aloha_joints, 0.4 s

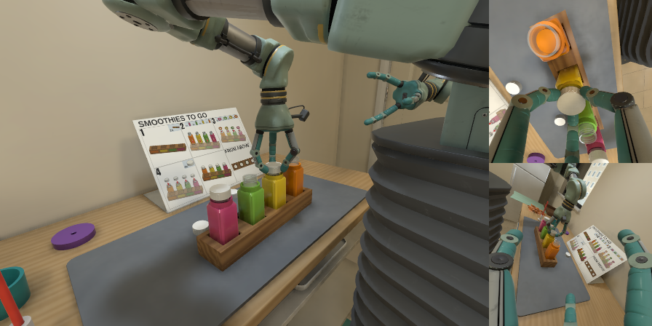R joints -50 114 18 109 10 65 119, 424 -223 288, 15 99 -8, 99 -15 1, 142, tips 0 -82 147, 71 41 147, -71 41 147. L joints 108 35 -114 118 -107 84 -96, 429 147 156, -1 0 -100, -87 -49 0, 34, tips 0 24 146, 17 -15 146, -26 -10 146. Torso joints 370. Base. Camera -33 446 346, 86 -40 -31, -44 -90 -5
[1.887, 0.603, -1.998, 2.051, -1.867, 1.470, -1.681, 0.24, 0.000, 0.024, 0.146, 0.017, -0.015, 0.146, -0.026, -0.010, 0.146, -0.867, 1.987, 0.317, 1.911, 0.179, 1.131, 2.079, 1.00, 0.000, -0.082, 0.147, 0.071, 0.041, 0.147, -0.071, 0.041, 0.147, 0.370, 0.000, 0.000, 0.000]

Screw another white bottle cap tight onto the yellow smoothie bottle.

[1.893, 0.602, -1.996, 2.053, -1.864, 1.473, -1.692, 0.29, 0.000, 0.029, 0.147, 0.021, -0.017, 0.146, -0.030, -0.013, 0.147, -0.866, 1.986, 0.316, 1.911, 0.178, 1.131, 2.079, 1.00, 0.000, -0.082, 0.147, 0.071, 0.041, 0.147, -0.071, 0.041, 0.147, 0.370, 0.000, 0.000, 0.000]
